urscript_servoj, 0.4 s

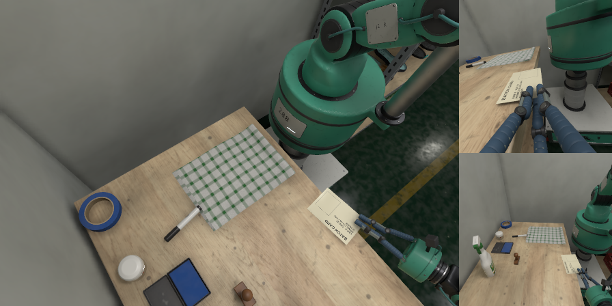R joints -79 45 34 81 -20 94 -37, 213 400 10, 16 -95 -26, -83 -27 48, 10. Torso joints 154. Camera 690 305 822, -31 -35 -88, -81 59 5
servoj([-1.3749, 0.7830, 0.5894, 1.4095, -0.3528, 1.6448, -0.6495])
rq_move(235)
set_torso([0.154])

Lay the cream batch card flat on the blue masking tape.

servoj([-1.3548, 0.7060, 0.5756, 1.4563, -0.3719, 1.6726, -0.6729])
rq_move(255)
